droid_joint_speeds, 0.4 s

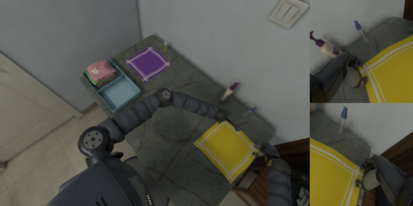R joints 79 25 -98 49 81 -38 25, 751 -193 17, -1 10 -99, 99 12 0, 22, tips 15 21 124, 15 73 126, 6 43 74, -10 40 66, -22 39 60. L joints 83 11 -107 57 60 -48 73, 722 52 17, 1 -10 -99, -99 -12 0, 22, tips 15 -21 124, 16 -72 125, 6 -44 74, -10 -41 66, -21 -39 59. Torso joints 603. Base. Camera 208 27 876, 22 38 -90, 84 -54 -2

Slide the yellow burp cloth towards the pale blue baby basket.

[-0.03, -0.03, 0.01, -0.06, 0.01, 0.02, -0.04, 0.77, 0.000, 0.000, 0.000, 0.000, 0.000, 0.000, 0.000, 0.000, 0.000, 0.000, 0.000, 0.000, 0.000, 0.000, 0.000, -0.03, -0.03, 0.00, -0.06, 0.00, 0.02, -0.02, 0.77, 0.000, 0.000, 0.000, 0.000, 0.000, 0.000, 0.000, 0.000, 0.000, 0.000, 0.000, 0.000, 0.000, 0.000, 0.000, 0.000, 0.000, 0.000, 0.000]
